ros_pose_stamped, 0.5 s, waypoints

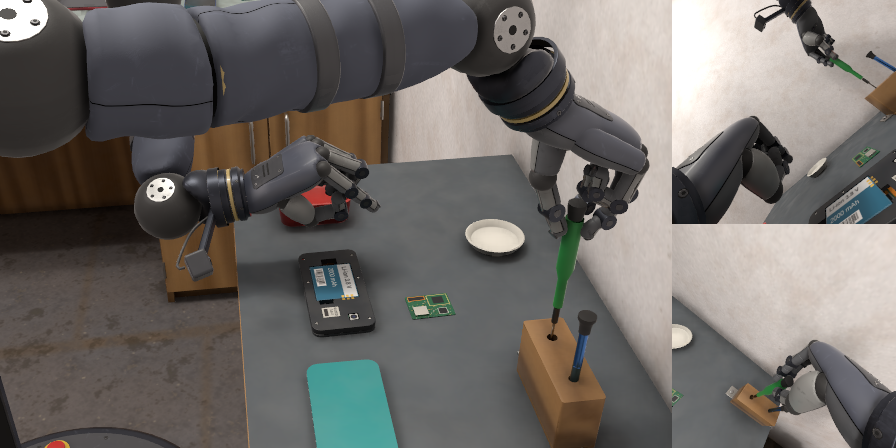R 667 -228 1073, 2 1 -100, 95 31 2, 6, tips 15 34 124, 24 54 126, 6 56 125, -10 43 56, -22 42 51. L 485 -37 961, 84 25 -49, -51 3 -86, 0, tips 21 -44 80, 18 -48 125, 6 -43 74, -10 -40 67, -22 -39 60. Base. Camera 509 -868 1489, -6 83 -56, 100 7 -1
right_pose: {position: {x: 0.6669, y: -0.2284, z: 1.0727}, orientation: {x: 0.587, y: 0.809, z: 0.009, w: 0.005}}
right_gripper: {position: 0.0064}
right_thumb: {thumb_x: 0.0151, thumb_y: 0.0337, thumb_z: 0.1241}
right_index: {index_x: 0.0241, index_y: 0.0535, index_z: 0.1260}
right_middle: {middle_x: 0.0059, middle_y: 0.0565, middle_z: 0.1255}
right_ring: {ring_x: -0.0103, ring_y: 0.0429, ring_z: 0.0559}
right_little: {little_x: -0.0220, little_y: 0.0422, little_z: 0.0507}
left_pose: {position: {x: 0.4849, y: -0.0373, z: 0.9613}, orientation: {x: -0.644, y: 0.574, z: -0.267, w: 0.429}}
left_gripper: {position: 0.0000}
left_thumb: {thumb_x: 0.0209, thumb_y: -0.0443, thumb_z: 0.0803}
left_index: {index_x: 0.0176, index_y: -0.0479, index_z: 0.1246}
left_middle: {middle_x: 0.0060, middle_y: -0.0434, middle_z: 0.0743}
left_ring: {ring_x: -0.0101, ring_y: -0.0398, ring_z: 0.0666}
left_little: {little_x: -0.0223, little_y: -0.0387, little_z: 0.0599}
base: {forward: 0.0000, left: 0.0000, turn_left: 0.000}

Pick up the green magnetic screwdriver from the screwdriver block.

right_pose: {position: {x: 0.6675, y: -0.2281, z: 1.0391}, orientation: {x: 0.587, y: 0.809, z: 0.010, w: 0.005}}
right_gripper: {position: 0.0000}
right_thumb: {thumb_x: 0.0175, thumb_y: 0.0475, thumb_z: 0.1194}
right_index: {index_x: 0.0217, index_y: 0.0443, index_z: 0.1219}
right_middle: {middle_x: 0.0058, middle_y: 0.0508, middle_z: 0.1230}
right_ring: {ring_x: -0.0106, ring_y: 0.0423, ring_z: 0.0557}
right_little: {little_x: -0.0216, little_y: 0.0422, little_z: 0.0506}
left_thumb: {thumb_x: 0.0210, thumb_y: -0.0440, thumb_z: 0.0798}
left_index: {index_x: 0.0172, index_y: -0.0476, index_z: 0.1243}
left_middle: {middle_x: 0.0060, middle_y: -0.0432, middle_z: 0.0748}
left_ring: {ring_x: -0.0101, ring_y: -0.0399, ring_z: 0.0665}
left_little: {little_x: -0.0221, little_y: -0.0389, little_z: 0.0600}
base: {forward: 0.0002, left: 0.0000, turn_left: 0.000}
